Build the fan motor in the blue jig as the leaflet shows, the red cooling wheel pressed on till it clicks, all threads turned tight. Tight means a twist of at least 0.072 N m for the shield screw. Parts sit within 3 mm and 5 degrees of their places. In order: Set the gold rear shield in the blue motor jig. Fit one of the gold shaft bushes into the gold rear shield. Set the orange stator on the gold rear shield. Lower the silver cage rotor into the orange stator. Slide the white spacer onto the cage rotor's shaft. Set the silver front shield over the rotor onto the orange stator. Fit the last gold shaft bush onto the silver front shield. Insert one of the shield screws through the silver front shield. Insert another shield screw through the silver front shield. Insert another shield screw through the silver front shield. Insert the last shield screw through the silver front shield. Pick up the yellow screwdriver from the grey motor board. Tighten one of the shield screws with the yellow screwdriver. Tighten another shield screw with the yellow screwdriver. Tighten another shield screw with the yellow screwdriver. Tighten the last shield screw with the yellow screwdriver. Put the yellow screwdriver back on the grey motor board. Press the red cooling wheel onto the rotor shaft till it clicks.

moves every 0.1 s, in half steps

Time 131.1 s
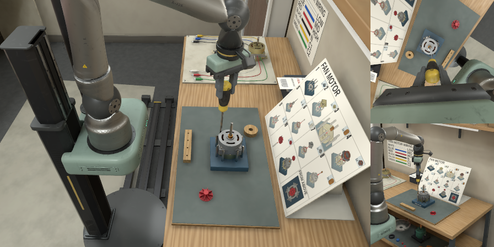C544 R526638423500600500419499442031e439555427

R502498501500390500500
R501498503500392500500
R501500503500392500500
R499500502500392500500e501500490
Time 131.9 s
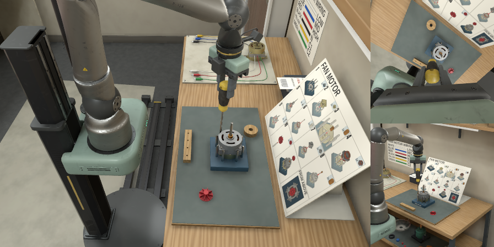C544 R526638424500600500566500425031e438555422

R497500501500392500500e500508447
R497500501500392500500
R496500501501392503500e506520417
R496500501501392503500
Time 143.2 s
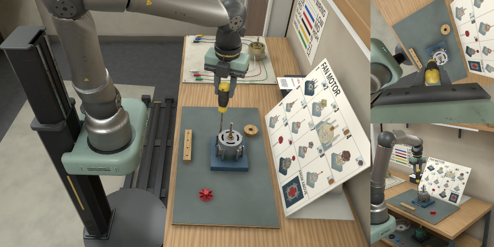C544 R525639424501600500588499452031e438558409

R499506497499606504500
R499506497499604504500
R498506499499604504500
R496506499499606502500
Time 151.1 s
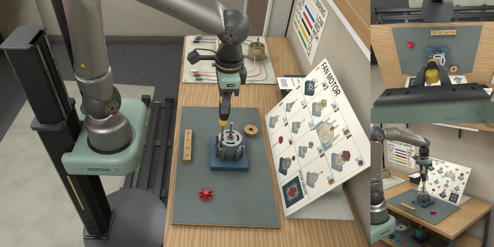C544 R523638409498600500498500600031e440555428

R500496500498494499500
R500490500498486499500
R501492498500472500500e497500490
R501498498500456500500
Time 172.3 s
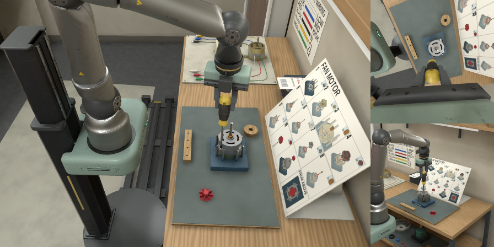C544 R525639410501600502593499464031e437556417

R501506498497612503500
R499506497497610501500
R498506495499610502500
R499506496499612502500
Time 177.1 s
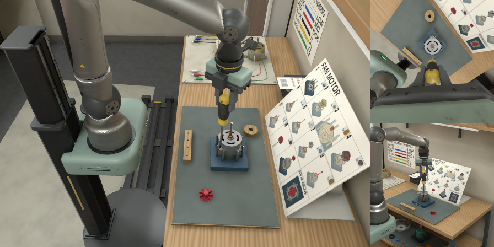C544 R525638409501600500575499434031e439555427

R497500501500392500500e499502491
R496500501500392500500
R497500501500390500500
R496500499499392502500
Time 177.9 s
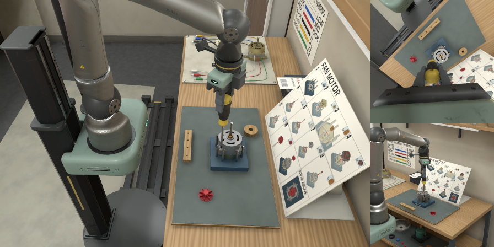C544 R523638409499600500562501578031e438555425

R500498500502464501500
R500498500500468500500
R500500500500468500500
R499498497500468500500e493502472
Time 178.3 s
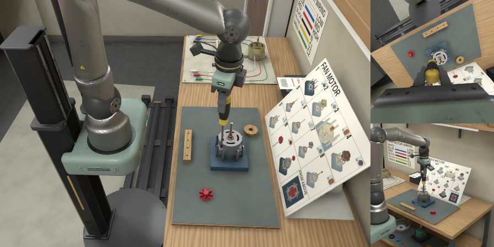C544 R523638409498600500535500594031e438555425

R499498497500460500500e485512418
R498500499500446500500e484528360
R501502498500448500500e494540356
R501502498502472501500
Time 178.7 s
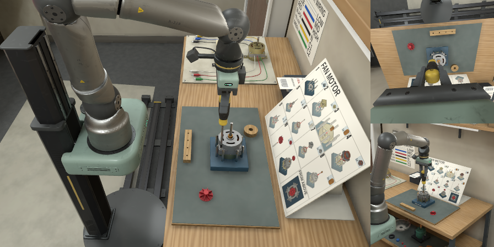C544 R523638409498600499500501600031e436561400

R502500501502492501500
hold
hold
hold
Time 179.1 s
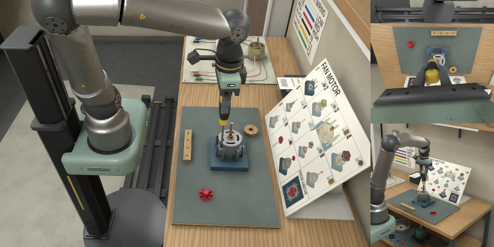C544 R523638409498600500496500600031e436562398

R497500501e498504489
R496502501e497508480
R497506501e499510478
R499510502500504500500e504510478
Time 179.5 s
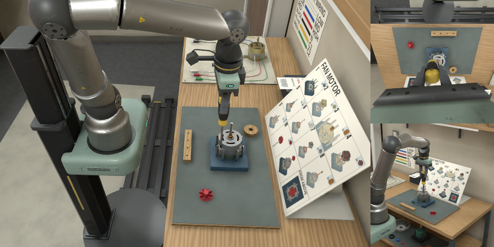C544 R523639409498600500496500600031e436563394

R500508500500518500500e504510476
R500506500500540500500e502512475
R499506502500574500500e499496508
R501506503500602500500
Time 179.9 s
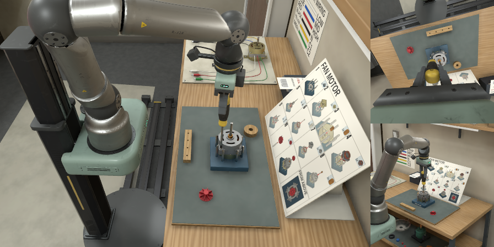C544 R523639409498600501528500596031e436564392

R501506503498614499500
R501506503497616501500
R502506501497616501500
R502506501497616501500
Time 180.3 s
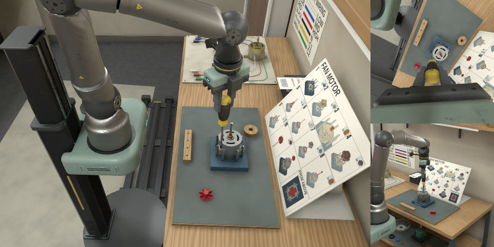C544 R523639410500600502586499550031e436557412

R502506501497616501500
R501506498499616504500
R501506498499616504500
R499506497499616504500
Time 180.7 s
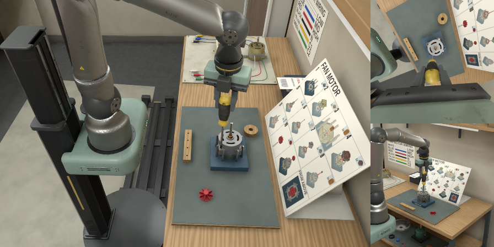C544 R525639410502600501589499455031e438555424

R497506497499614504500
R497506497499616504500
R497506497499616504500
R497504497501616504500
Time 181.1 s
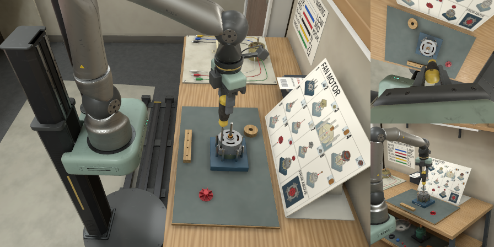C544 R525639409503600499523499403031e438555426

R495504496501616503500
R494504498501612503500
R494504498501594503500
R496504501501574503500
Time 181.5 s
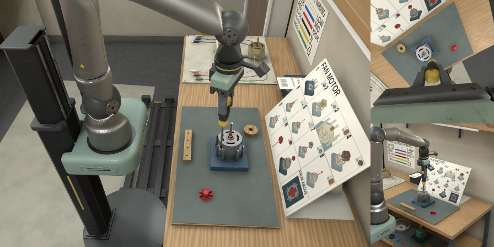C544 R525639408502600498446499416031e439555427

R496504501501566503500
R496504501501566503500
R496504501501566503500
R496504501501566503500
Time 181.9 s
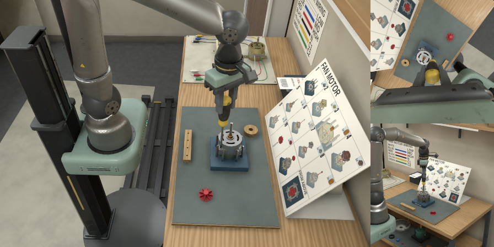C544 R524639408501600497412500452031e439555428

R496504501502566501500
R496504501502566501500
R496504501502566501500
R497504501501562503500
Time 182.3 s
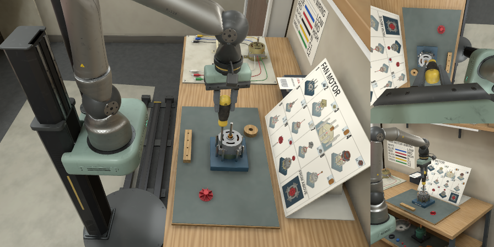C544 R524639408500600497400500492031e439555428

R497504501501540503500
hold
hold
R497504501502494501500
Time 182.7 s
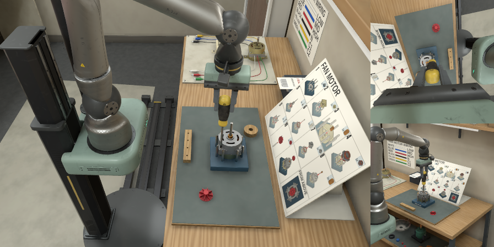C544 R524639408500600497401500514031e439555428

R497504501502488501500
R499504502501490503500
hold
hold
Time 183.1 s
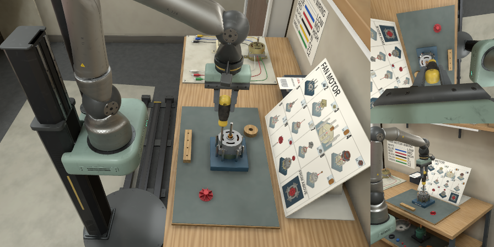C544 R524639408500600497400500508031e439555428

hold
R497496501502490501500
R499486502502480501500
R499470502501474503500
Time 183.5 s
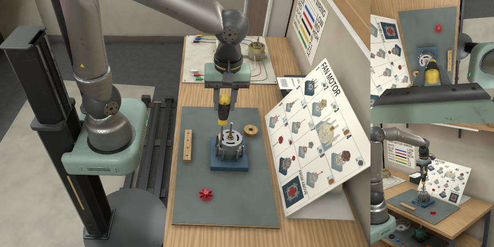C544 R524638408500600498400500501031e438555428

R506460500499466502500
R520470499500448500500
R535488498500428500500
R547500500500412500500
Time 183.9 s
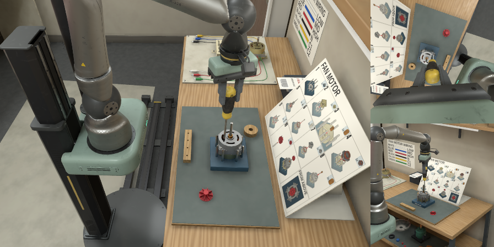C544 R528632408500600498408499462031e442555431

R549502499500404500500e561510554
R546504497500408500500
R538504501500418500500
R524504498500442500500
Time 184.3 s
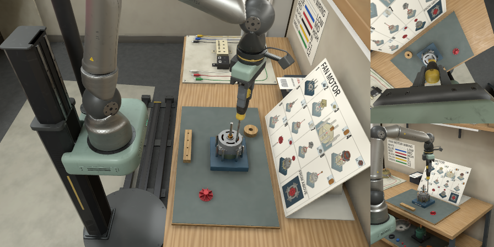C544 R538632408500600499453499412031e454557440

R515502499500466500500
R508500501500484500500
hold
hold
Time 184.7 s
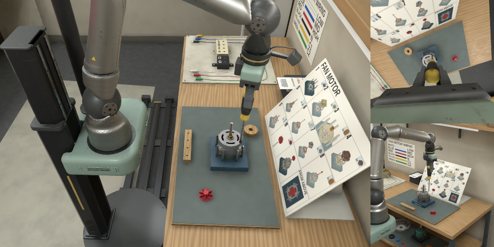C544 R540633408501600499467499405031e456558441

hold
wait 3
R500512500499498497500
R500522500
R498520499
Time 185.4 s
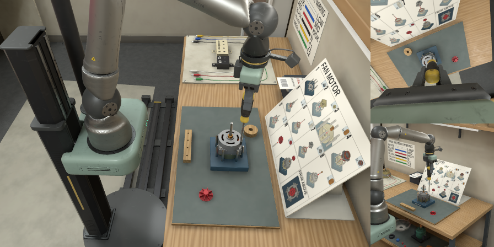C544 R540635408502600498468499405031e456558440

R500516500
R500512500
R500512500500504500500
R499508497500520500500
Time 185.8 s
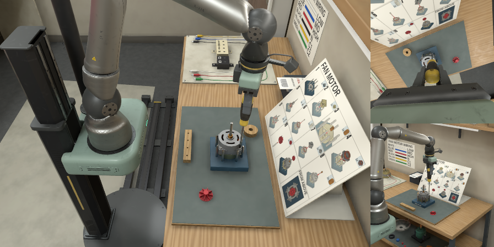C544 R540638407502600498467499406031e457558441

R499506497500542500500
R499506497499572502500
R498506499499598502500e514508526
R496504499500608500500
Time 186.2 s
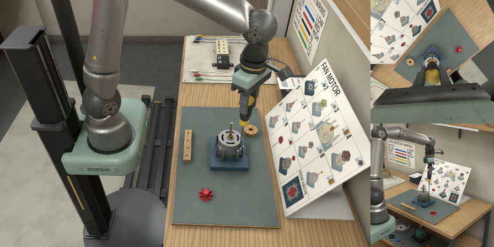C544 R539638407501600498425499434031e458559444

R496504499498610499500
R496504499500612500500e520512539
R498504499499612502500
R497504501497610501500
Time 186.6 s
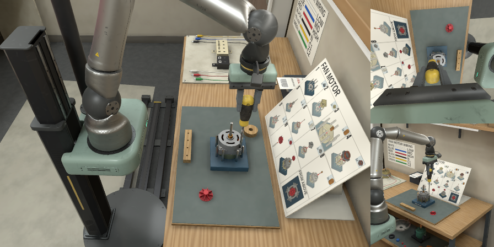C544 R539638407499600498401499513031e462561451

R495504502498610499500
R497504503498612499500e531526556
R499504504499612502500
R499504504499610502500
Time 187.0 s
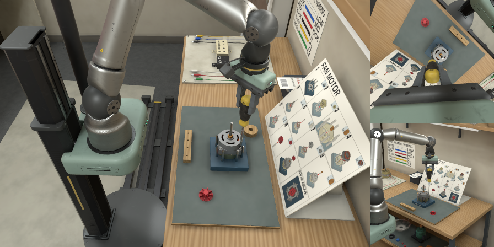C544 R538638407497600499444499583031e469566462

R499504504498610499500
R499504504497612501500
R501504503499612502500
R501504503499610502500
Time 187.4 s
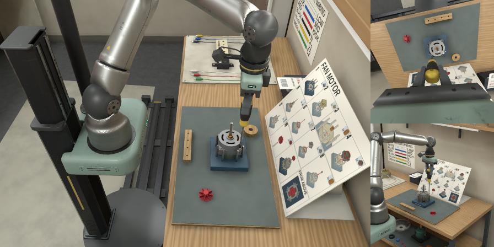C544 R538638408498600502525499597031e477575472

R501504504497606501500e547558547
R501504503497582501500e546562542
R502504501499556502500e551568535
R500504500499544502500e572596536
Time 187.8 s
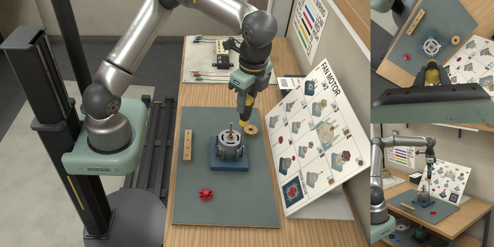C544 R538638408499600503577499564031e487588481

R501504503497532501500e570600529
R502504501497516501500
hold
hold
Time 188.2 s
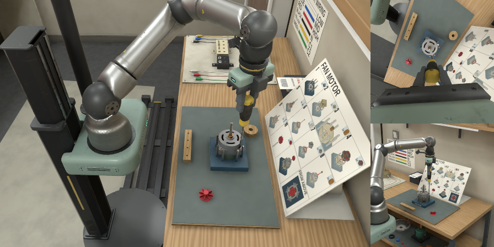C544 R538638409500600503586499552031e496600484

R500504500
R500500500497496501500
R500494500499490502500
R499490497499480502500
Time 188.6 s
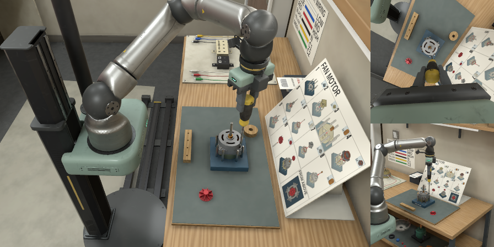C544 R538638409499600502584500554031e495600484

R499494497500466500500e492486497
R498498499500442500500
R498500499500416500500
R499498497500398500500
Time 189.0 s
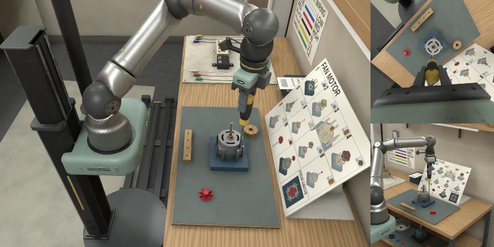C544 R538637408498600501553500585031e491594483

R499498497500392500500e461450484
R499498497500392500500
R499500496500392500500
R501500496500392500500
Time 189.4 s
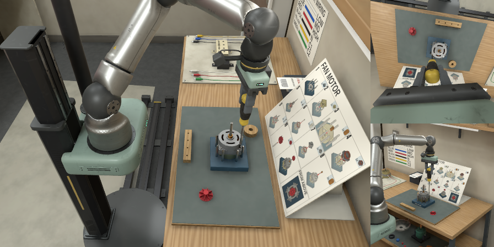C544 R538637407497600499472500596031e482582478

R503500497500392500500
R503498499502392501500e460456462
R503498499502392501500
R503500499500394500500
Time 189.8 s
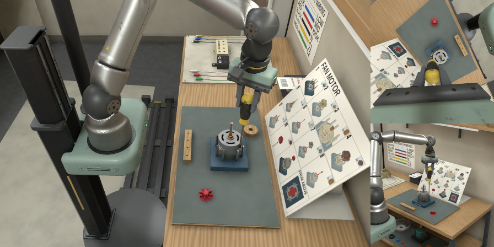C544 R538637407498600498410499544031e473572469

R503500499500394500500
R503498499500392500500
R503498499500392500500e464470447
R502500501502392501500
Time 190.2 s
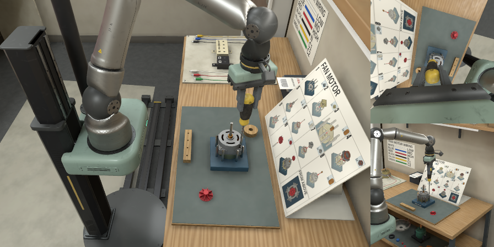C544 R539637407500600497407499463031e464563457

R503500503502392501500
R503498503500394500500
R502498505500394500500e482488466
R501500504500392500500
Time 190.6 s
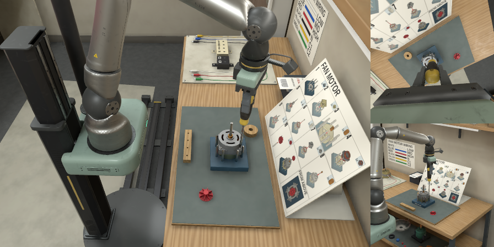C544 R540637407502600498464499407031e459560447

R499500502500392500500
R499500502500392500500
R501500504500392500500
R499500504499392502500
